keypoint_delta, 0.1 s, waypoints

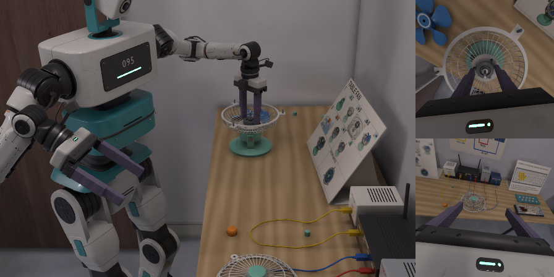R -207 592 954, 81 55 -19, -18 -9 -98, 128. L 123 789 1707, 0 100 0, 63 0 -78, 61. Base. Camera 917, -2 45 89, 100 5 0

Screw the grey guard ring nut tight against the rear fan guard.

R500500500 L499500500498501528504501470 B500500500
